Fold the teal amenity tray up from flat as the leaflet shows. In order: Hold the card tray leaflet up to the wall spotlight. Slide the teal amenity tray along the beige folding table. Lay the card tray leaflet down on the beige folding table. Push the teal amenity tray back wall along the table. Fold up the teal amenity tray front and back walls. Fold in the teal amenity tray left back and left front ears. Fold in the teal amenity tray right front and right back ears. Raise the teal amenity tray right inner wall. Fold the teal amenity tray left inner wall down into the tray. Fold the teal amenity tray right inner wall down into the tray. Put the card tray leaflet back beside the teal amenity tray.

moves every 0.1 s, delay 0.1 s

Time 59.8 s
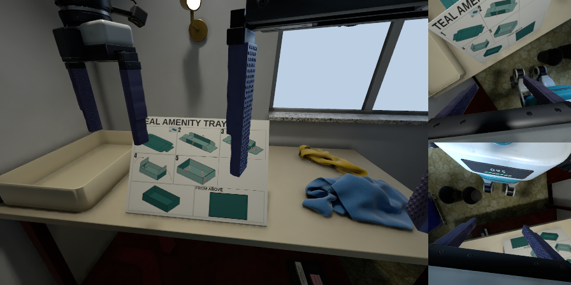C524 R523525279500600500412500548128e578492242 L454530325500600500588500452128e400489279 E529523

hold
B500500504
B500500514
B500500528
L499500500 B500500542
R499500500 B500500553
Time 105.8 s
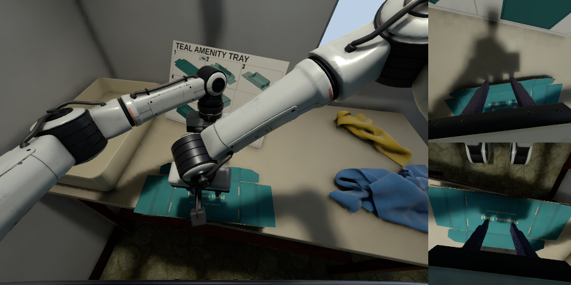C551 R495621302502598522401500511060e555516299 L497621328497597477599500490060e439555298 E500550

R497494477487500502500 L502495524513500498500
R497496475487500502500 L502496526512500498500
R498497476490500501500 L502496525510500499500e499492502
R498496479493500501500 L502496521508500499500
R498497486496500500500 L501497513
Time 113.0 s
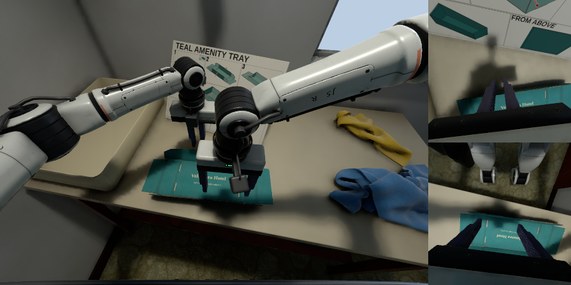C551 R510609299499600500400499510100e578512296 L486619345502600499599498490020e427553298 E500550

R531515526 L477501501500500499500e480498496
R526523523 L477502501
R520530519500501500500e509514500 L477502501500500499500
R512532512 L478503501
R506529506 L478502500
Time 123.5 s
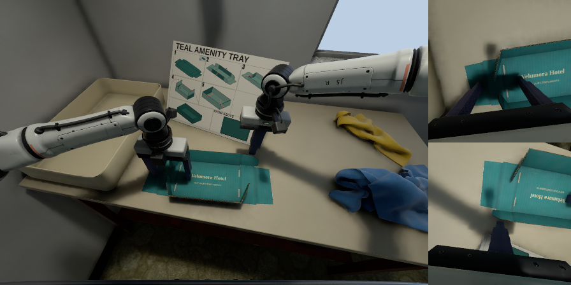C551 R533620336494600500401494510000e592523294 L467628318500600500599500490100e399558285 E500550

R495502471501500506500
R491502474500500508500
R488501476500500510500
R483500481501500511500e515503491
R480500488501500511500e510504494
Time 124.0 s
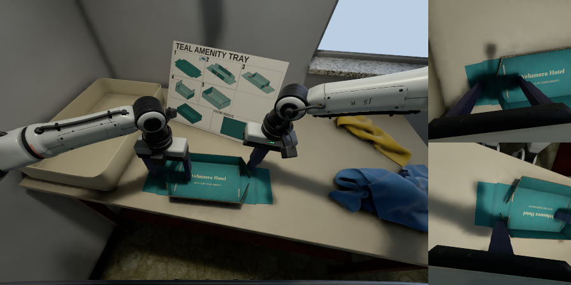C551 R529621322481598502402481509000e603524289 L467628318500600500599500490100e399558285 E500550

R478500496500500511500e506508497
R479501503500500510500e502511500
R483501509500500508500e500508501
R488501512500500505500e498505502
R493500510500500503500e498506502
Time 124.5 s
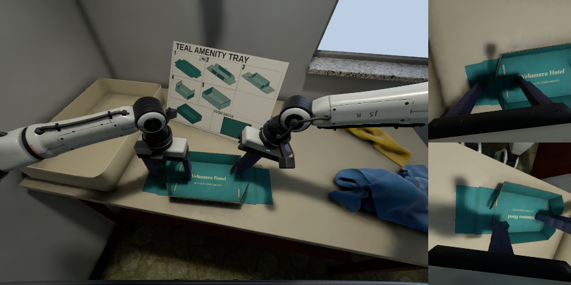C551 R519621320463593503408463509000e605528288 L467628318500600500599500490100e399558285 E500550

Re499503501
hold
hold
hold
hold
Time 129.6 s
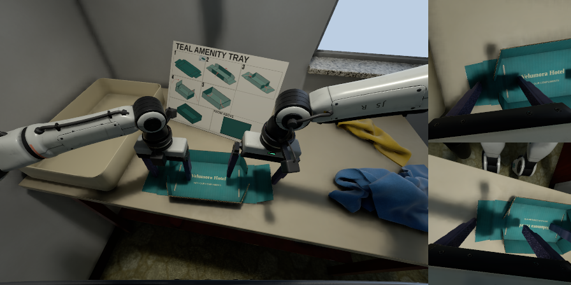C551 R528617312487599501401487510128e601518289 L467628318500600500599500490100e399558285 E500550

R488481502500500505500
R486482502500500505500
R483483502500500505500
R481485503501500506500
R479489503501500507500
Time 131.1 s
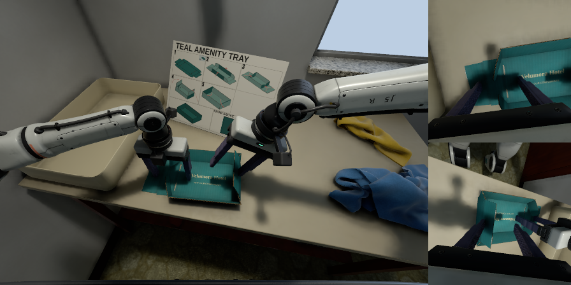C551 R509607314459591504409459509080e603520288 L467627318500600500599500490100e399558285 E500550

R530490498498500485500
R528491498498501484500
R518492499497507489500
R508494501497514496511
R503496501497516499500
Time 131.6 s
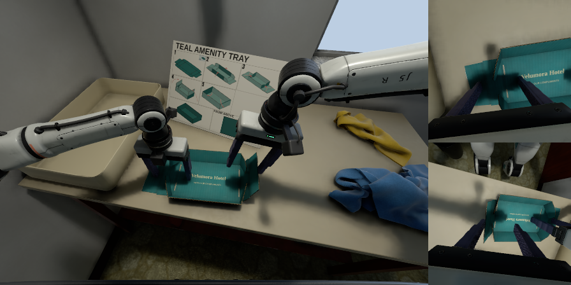C551 R523603312482598502403482514080e602512287 L467627318500600500599500490100e399558285 E500550

R502496500496517500524e499492498
R501497501496517500500
R501498501497517500514
R501499500497517500500
R500500500497516500510
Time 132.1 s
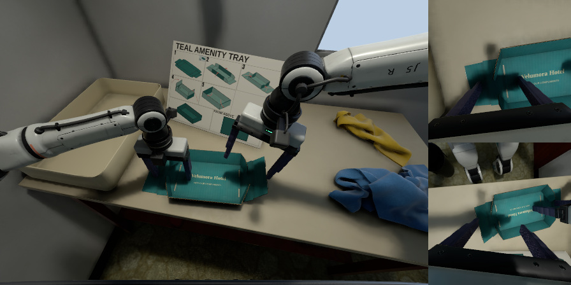C551 R524601312483599501412484546118e601509286 L467628318500600500599500490100e399558285 E500550

R500502501497516499500
R501502501497517499500
R501503501497517500500
R501504501498516500500
R500505501498516500500
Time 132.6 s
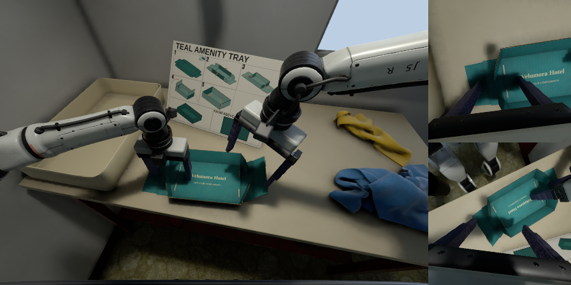C551 R524601312484599501431488572128e600508286 L467628318500600500599500490100e399558285 E500550

R500506500497517500500e496497501
R500507500497517500500
R500507501497516500500 L499506500
R500508501497516500500 L499501500
R500509501498517500500 L498496500500500500528
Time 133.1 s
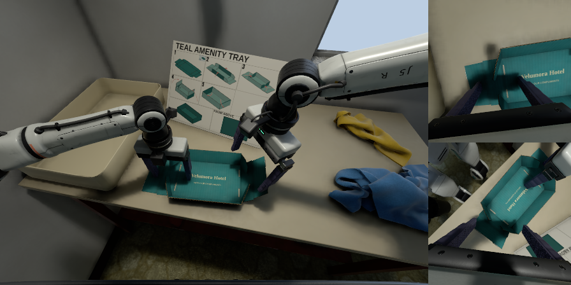C551 R524604312485599501458492590128e599508287 L467628318500600500599500490100e399558285 E500550

R500509500498517500500 L491493500500500498500
R500510499497517500500 L485492501500500497500
R500511500497516500500 L485497501
R500512500498516500500 L489501501
R501513500498517499500e493499504 L496504500
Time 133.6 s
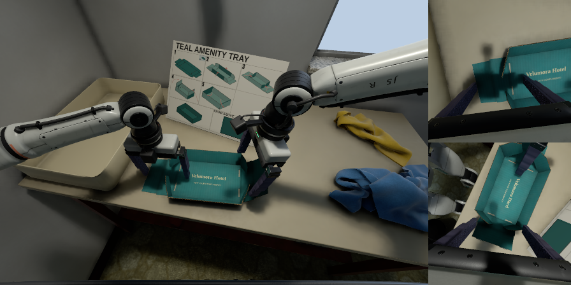C551 R524610312485599501489497599128e597509288 L462625318503600500599497490128e394556282 E500550

R500513500498516499500 L500506500
R500512501499509500500 L501507500
R500511500e503510502 L501506500
R500507499 L503503500
R500507499 L505502500
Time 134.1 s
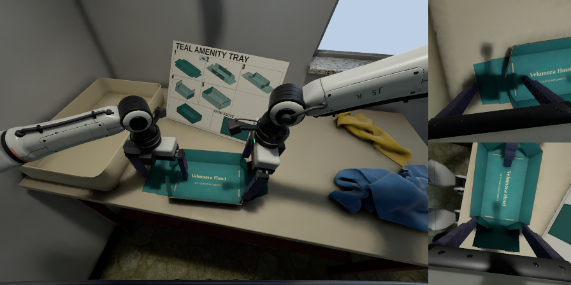C551 R524615312486599502510500600127e595511290 L461628318502600500599498490128e394557281 E500550

hold
R500507499500500500500
hold
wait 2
L503499500
L503496500
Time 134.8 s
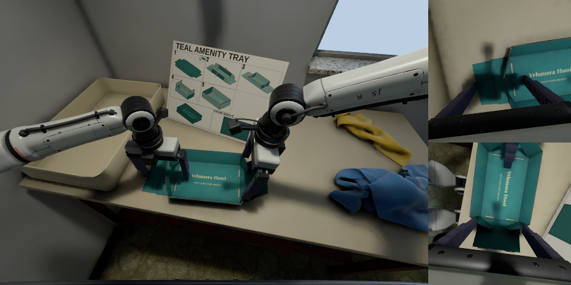C551 R524615312486599501510500599127e596511290 L461628318501600500599499490128e395558282 E500550

L503495500
L502495500
L500497501
L497500501
L497504501
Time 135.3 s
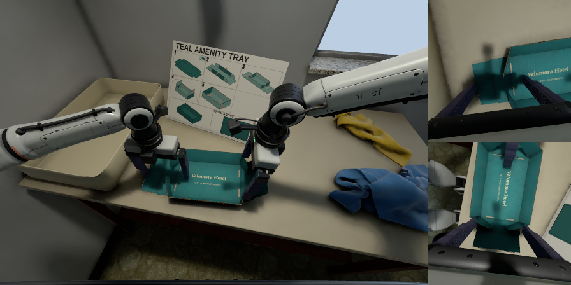C551 R524615312486599501510500599127e596511290 L462626318502600500599498490128e395557282 E500550

L499507500
L502506500
L505502500
L505500500
L503498501
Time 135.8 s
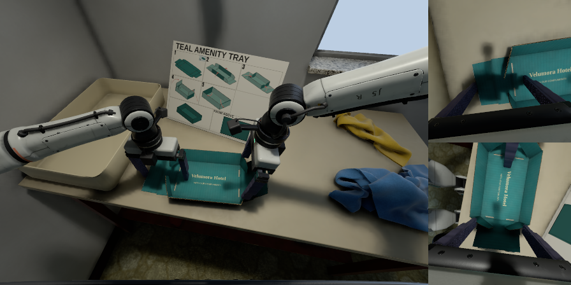C551 R524615312486599501510500599127e596511290 L461628318502600500599498490128e395558282 E500550

L503493501500500497500
L503487501500500496500
L504483500499500494500
L505482500499500493500e491491496
L506481500500500494500
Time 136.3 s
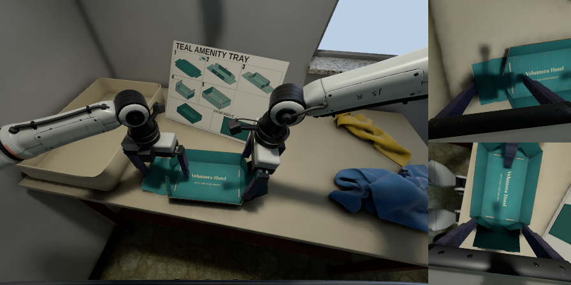C551 R524615312486599501510500599127e596511290 L462623318506600499599493490128e393556281 E500550

L508480500500500495500
L510479500499500495500
R500507500 L511479500499500495500
R497507501 L513480499500500495500
R494507501 L515481499500500495500
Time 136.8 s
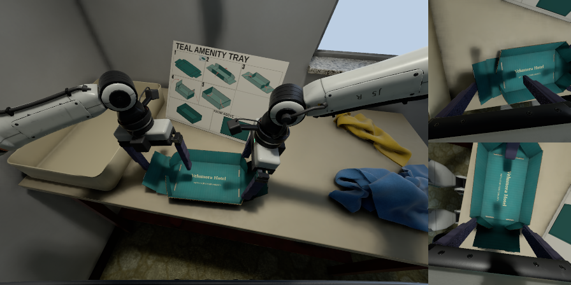C551 R524615312486599501510500599127e595511290 L466613318515599498598485491128e391552281 E500550

R493507500 L516483499499500494500
R494508499500500499479 L517485499499500493500
L520489499499500493500
R500509499500499500460 L522494499499500493476
R502510499500499500500 L519502499499500492500
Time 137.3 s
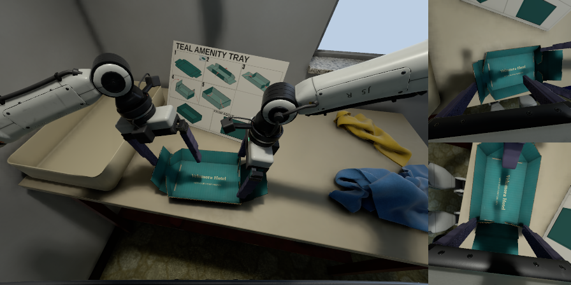C551 R521615313486599501510500599127e593512292 L475603317527596497596473491128e393552282 E500550

R502510498 L513508499499500491460
L509512500500500492460
L506513500500500495460
L492505501500500503467
L477495503501500510500
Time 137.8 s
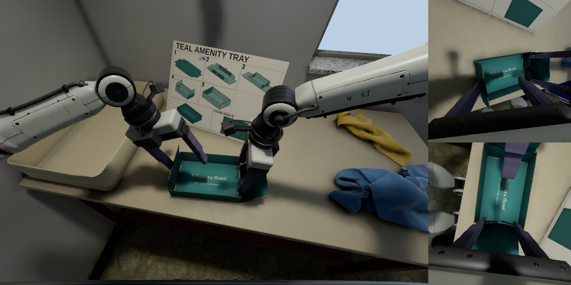C551 R521616313485599502510500600087e593512292 L482606316539592496592461491102e392556280 E500550

L471490503502500515500
L470490503501500517460e503480509
L471490504501500516460
L472490505501500514460
L473493504501500513460
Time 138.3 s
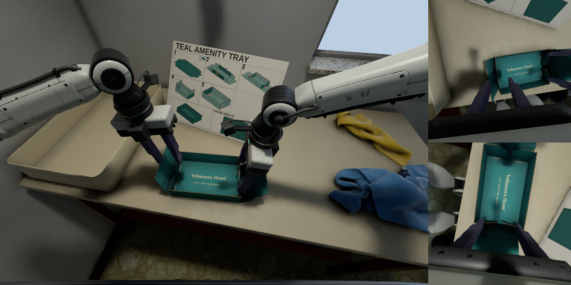C551 R521616313485599502510500600087e593512292 L469603317518598498598482491048e393548283 E500550

L474495504501500512500
L475499504501500512500
L475503505501500513500
L479507505501500512500e505491505
L483511504501500512500e504488505
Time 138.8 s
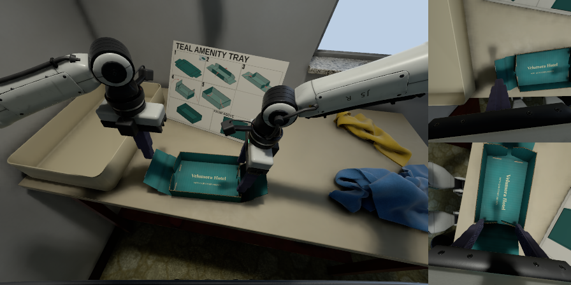C551 R521616313485599502510500600087e593512292 L453600320491600501599509491000e393544285 E500550

L487516503501500512500e508493507
L491520503501500512500e512497509
L496521502501500511500e514498510
L499520501501500508500e514500509
L500513500501500505500
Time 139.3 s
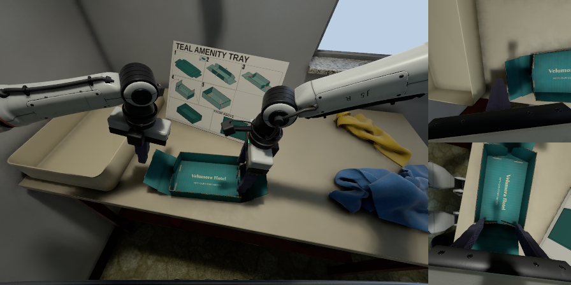C551 R521617313485599502510500600087e593512292 L447609321470595502595530491000e399541289 E500550

hold
hold
hold
L502505501499501498500
L505508500499501496500
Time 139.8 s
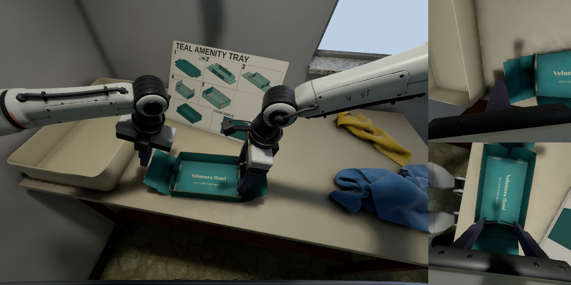C551 R521616313485599502510500600087e593512292 L447612321466594503593535491000e401541290 E500550

L508501500499500494500
L512492499499500492500
L516490499500500492500
L517491499499500493514
L516493499499500492500
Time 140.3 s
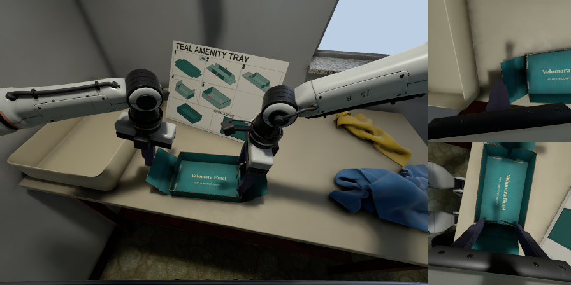C551 R521616313485599502510500600087e593512292 L452611321476597502597524490000e399541289 E500550

L513494499499500492528
L512497499499500492500
L514500499499500491519
L515503499498500491500
L516503499498500492500
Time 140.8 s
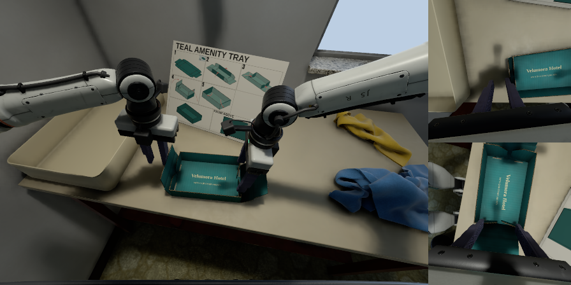C551 R521616313485599502510500600087e593512292 L460608320492600501599508490032e397542288 E500550

L516504499497500495500
L516504499497500498500
L513505499497500500500
L511506500498500500500
L509507500498500500500
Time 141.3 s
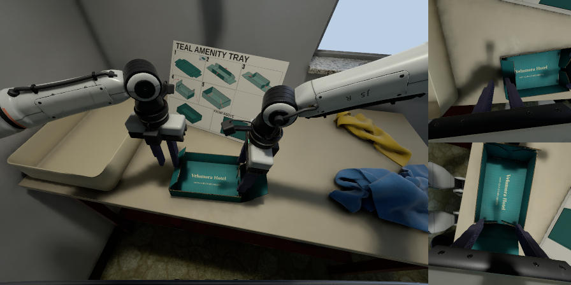C551 R521616313486599502510500600087e593512292 L468610319499600495599500490031e400544289 E500550

L508507500497500500500
L507508500497500500500
L507509500497500500500
L505509500497500500500
L504509500497500500500
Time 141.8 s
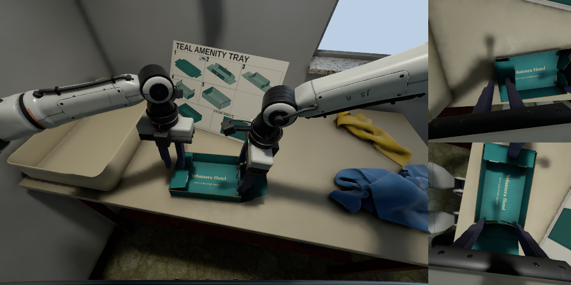C551 R521616313485599502510500600087e593512292 L472614319499600490599500490031e405547292 E500550

L503508500498500500500
L501508500498500500500
L501510500
L501511500
L501508500e502500501
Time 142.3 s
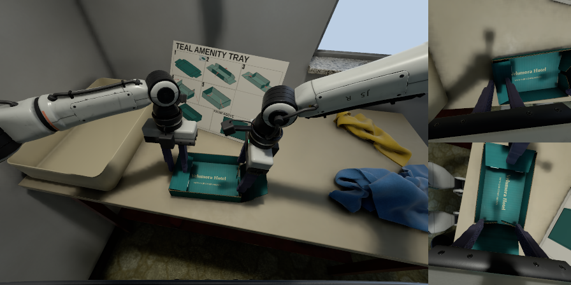C551 R521616313485599502510500600087e593512292 L473618318499599486599500490032e408549292 E500550

hold
hold
L499501501
L499502501
L499506501
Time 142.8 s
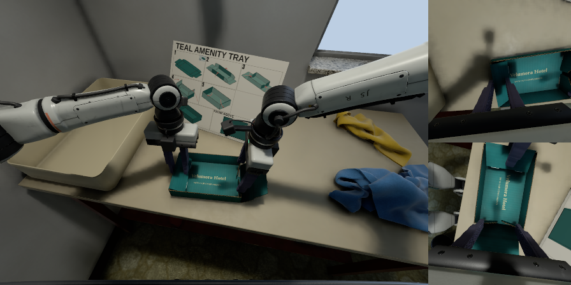C551 R521616313485599502510500600087e593512292 L473620318499599486599500490032e408549292 E500550

L499510501500500500487
L498510501
L496508501499500501478
L495505501
R502504500 L497505501500500500492
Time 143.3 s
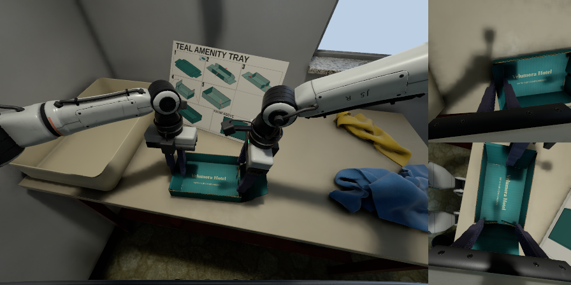C551 R521616313485599502510500600087e593512292 L472623319498599486599500490016e407550292 E500550

R502496499 L497505501
R500488498500501500494 L497505501
R489486499503506504500
R479490499506511508470
R472493499507513510500
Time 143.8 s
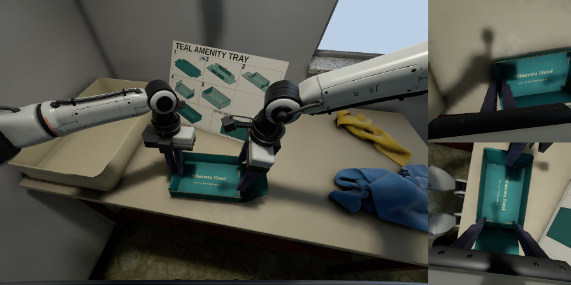C551 R520613312483599504514498599087e594510290 L471623319499599486599499489012e406550291 E500550

R467495498507513511460 L498505501500499501490
R464496497507512511460
R462497496506512512460
R460499496505512513500e483514511
R460500496505512513460e484523513
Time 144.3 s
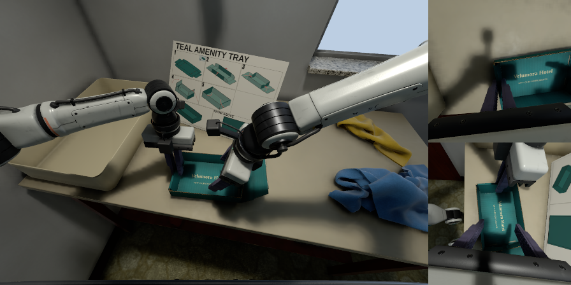C551 R502610311467592522538491592075e588509293 L471623319500599486599499489011e406551291 E500550

R460500497505512513460e485532513 L498505500500500502504
R462501498505512514465e486537512 L499505500500500501490
R464503498505511515500e487541510
R466503498504510515500e486544507
R469505500503508511500e482536505 L499504500500500500509e500503500
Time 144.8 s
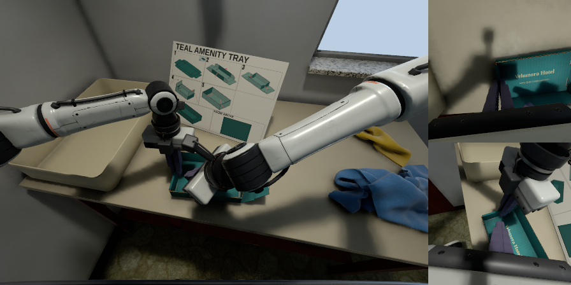C551 R480611308453579539559495581000e579527299 L471624319499599486599500490006e406551291 E500550

R473507501502505506500e479524504 L499504500500500500490
R483508501501502503500
R495510500 L499504500500500501514
R501509500 L500503500500500501497
R501509500
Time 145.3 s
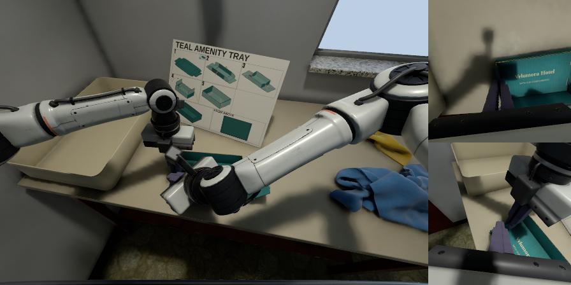C551 R469613308448572546566500575000e571538301 L471623319499599486599500490006e406550291 E500550

R501511500
R501512500 L499503500500500500503
R502512500
R503513500 L500500501
hold
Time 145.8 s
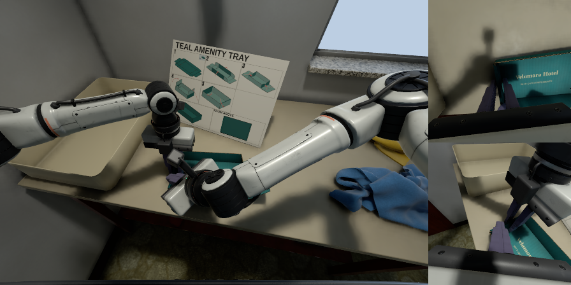C551 R468613308446570546565501576000e572540301 L470624319498599486599500490019e406551291 E500550

hold
hold
hold
hold
R503504500
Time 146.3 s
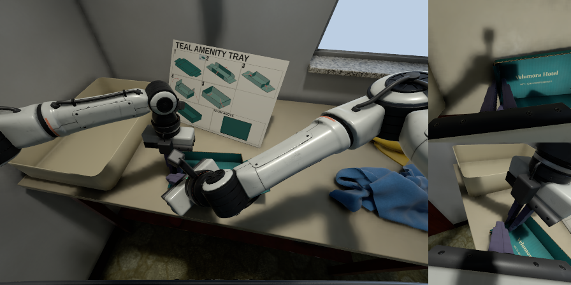C551 R468613308445570546565501576000e572540301 L471624319498599486599500490012e406550291 E500550

R505495500499499496500e498485501 L500501501500500500510
R513491499501495492500e501472501
R524490498503491487500
R529491498504489486500
R529492498503489486500 L500500500
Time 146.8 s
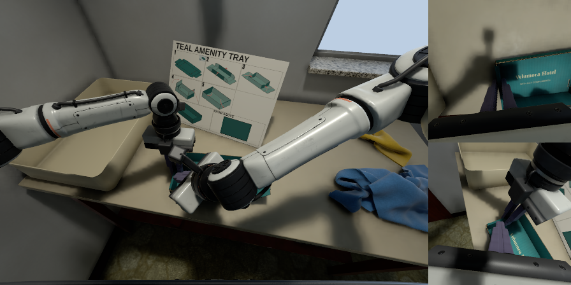C551 R476610308452576543558490581000e573531300 L471625319498599486599500490012e406551291 E500550

R529493499503488486500e509461493
R530493500503487486500e508460490
R530493500502488486500
R530493500502488487500
R530493501502487487500
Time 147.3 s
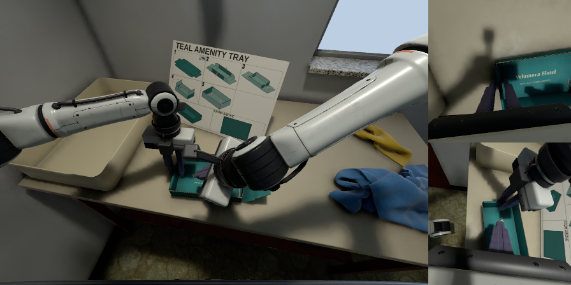C551 R491607307462584539535475590000e579511296 L471624319498599486599500490022e406551291 E500550

R530493501501486487500e506467484
R529494502501486487500e504469484
R528495502501487487500e509481487
R528495502500487487500e515491489
R529495502499486488500e518496490
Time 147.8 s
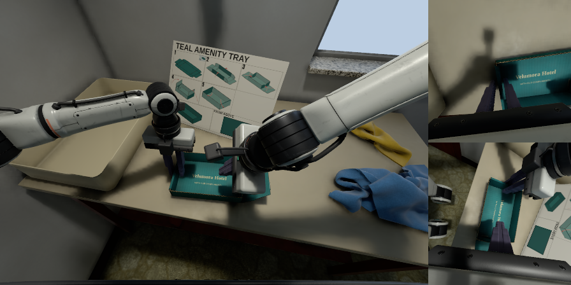C551 R508603308475591532501467594000e585496288 L471624319498599486599500490022e406551291 E500550

R527496502499485488500e518499492
R526497502499485488500e514500493
R525498502499485488500e515505495
R525498502498485488500e514507497
R525499502497485489500e509502496
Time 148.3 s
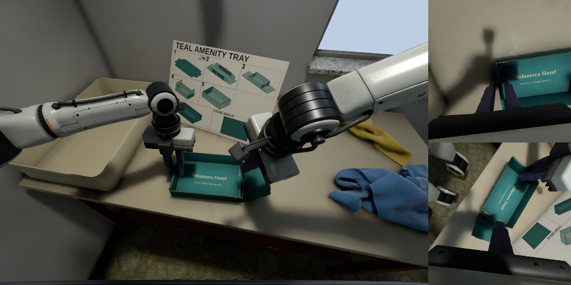C551 R523601309487596525468472591000e594496283 L471624319499599486599500490022e406551291 E500550

R523499502497485489500
R521500502497485489500
R519501502497485490500
R518502501496485490500
R517502501495484490500e504511504
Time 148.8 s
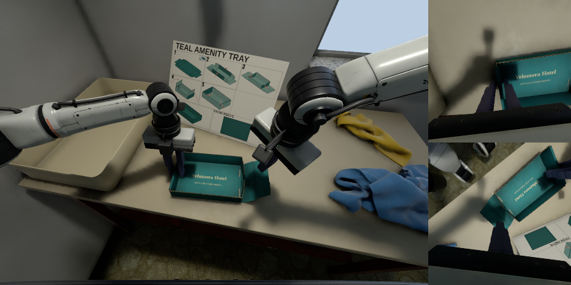C551 R535601310500598517440486578000e598497282 L471625319498599486599500490022e406551291 E500550

R515503502495484491500e503513505
R514505502495485491500
R512505501495485491500
R511506501494485491500
R509507500493485492500
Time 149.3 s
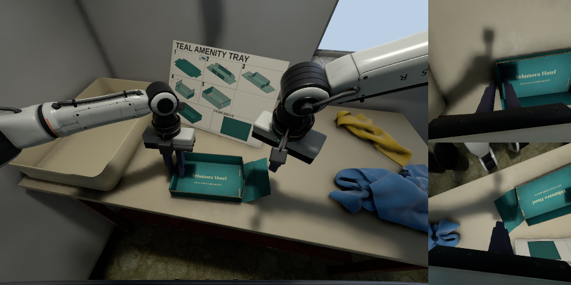C551 R543602311513599510418505558000e597500284 L471624319498599486599500490022e406551291 E500550

R507508500493485492500
R505509501493485493500
R504511501493485493500
R502512501492485493500
R501513500492485493500
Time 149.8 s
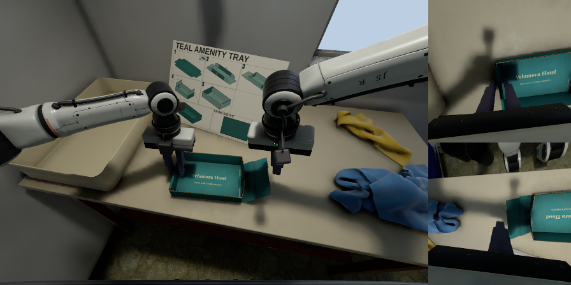C551 R546608311526597501408524530000e591504289 L471624319498599486599500490022e406551291 E500550

R499512500492487494500
R499510500494490496500
R499506500497494498500
hold
hold
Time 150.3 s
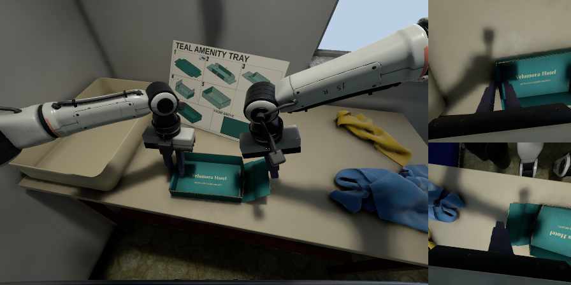C551 R546613311534594496406534509000e583509294 L471624319498599486599500490022e406551291 E500550

hold
hold
hold
R500499500 L500500499
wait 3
R497502501500500502500 L501500500500500500485
R494503502500500504500 L502499500500499500500
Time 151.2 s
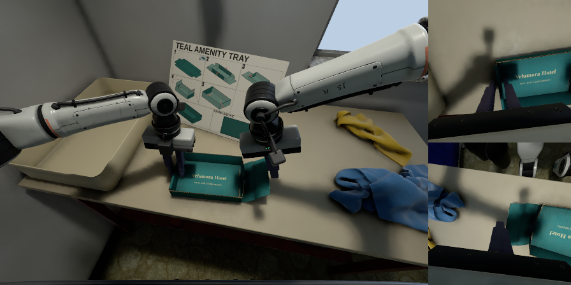C551 R546612311534594497406534509000e583509294 L471624318498599486599500490022e406551291 E500550

R491498502500500505500e504497498
R489493502501500507500 L501500500
R486491502501500508500
R485494501501500508514 L502501499500500500497
R486495501501500508500
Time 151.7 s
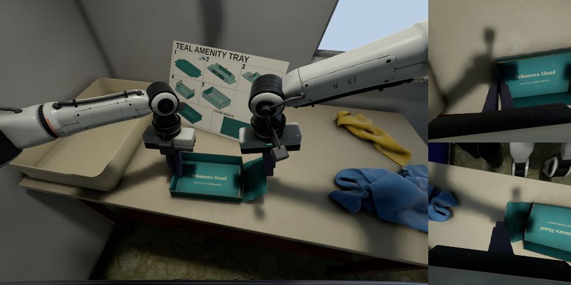C551 R541610312523597497403524510000e587508293 L471624319498599486600501491007e407551291 E500550

R488496501501500508528
R488499501501500509500 L502500499500500499508
R486501502501500509532
R485502502500500509500
R485502501499500509500
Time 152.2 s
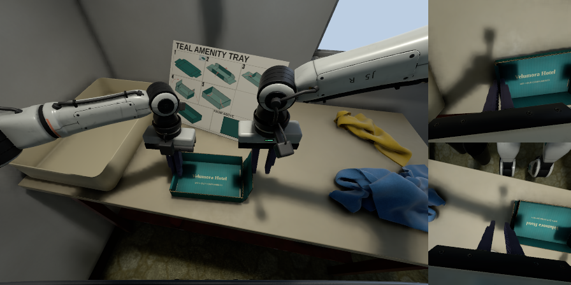C551 R533609313508600499401508510032e592509291 L471624318498599486600500490006e406551291 E500550

R484503501498500506500
R485504501498500502500
R486505501497500500500
R489506501497500501500
R491506501497500501500
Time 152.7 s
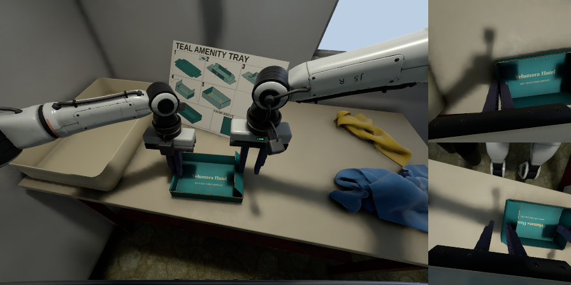C551 R526610313500600495400501510031e590513293 L471624318498599486600500490006e407551291 E500550

R492507501e492503504
R493507501498500500500e491503504
R494508500497500501500
R495508500497500501500
R496508500497500501500
